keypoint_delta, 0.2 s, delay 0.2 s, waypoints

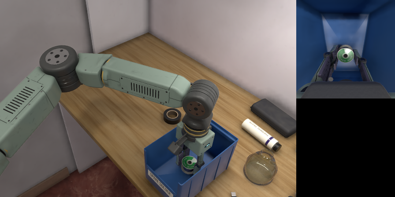R 118 680 477, 0 100 0, 65 0 -76, 41. Camera 1478, 0 67 74, 100 0 0

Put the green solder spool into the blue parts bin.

R499522500507499492494499507
